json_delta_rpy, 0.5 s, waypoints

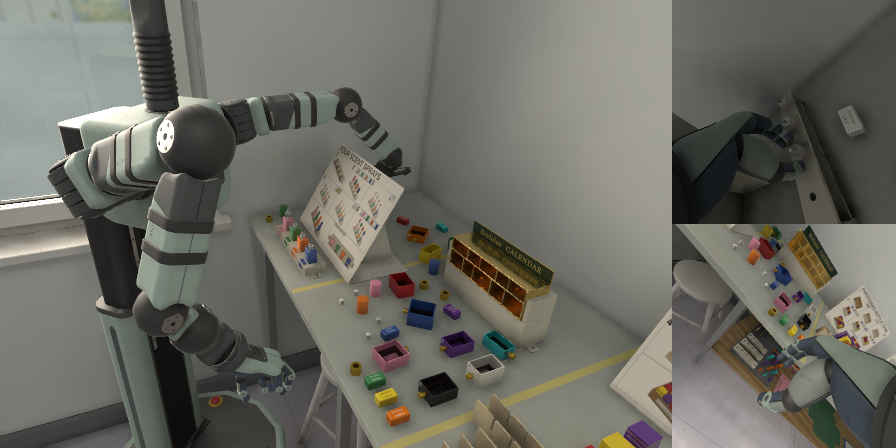R 384 -238 100, 0 -1 -100, 74 68 -1, 48, tips 13 9 105, 20 69 105, 6 70 105, -8 33 55. L 311 648 75, 0 0 -100, 86 -50 0, 29, tips 13 -19 105, 20 -60 106, 5 -60 105, -8 -34 55. Base. Camera 678 -715 708, -30 84 -46, 94 35 2

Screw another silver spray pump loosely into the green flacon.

{"right": {"position": {"x": 0.1, "y": -0.1, "z": -0.1}, "rotation": {"roll": 0.1, "pitch": 0.0, "yaw": 0.3}, "grip": 0.60, "thumb": {"thumb_x": 0.2, "thumb_y": 0.1, "thumb_z": 0.0}, "index": {"index_x": -0.1, "index_y": -0.6, "index_z": 0.0}, "middle": {"middle_x": 0.0, "middle_y": 0.1, "middle_z": 0.0}, "ring": {"ring_x": 0.0, "ring_y": 0.1, "ring_z": -0.3}}, "left": {"position": {"x": 0.2, "y": 0.4, "z": -4.4}, "rotation": {"roll": 0.0, "pitch": -0.1, "yaw": 0.0}, "grip": 0.24, "thumb": {"thumb_x": 0.0, "thumb_y": -6.0, "thumb_z": 0.0}, "index": {"index_x": 0.0, "index_y": 7.0, "index_z": 0.0}, "middle": {"middle_x": 0.0, "middle_y": 5.0, "middle_z": 0.0}, "ring": {"ring_x": 0.0, "ring_y": 0.0, "ring_z": 0.1}}, "base": {"forward": 0.0, "left": 0.0, "turn_left": -0.1}}
